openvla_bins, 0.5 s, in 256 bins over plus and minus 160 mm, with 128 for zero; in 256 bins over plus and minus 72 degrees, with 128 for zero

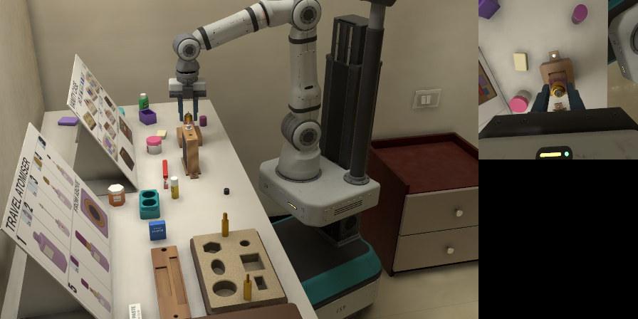R -159 -134 1699, -2 88 48, 99 -4 11, 32. Camera 763, 1 -88 -47

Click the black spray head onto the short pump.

139 112 107 127 116 123 73
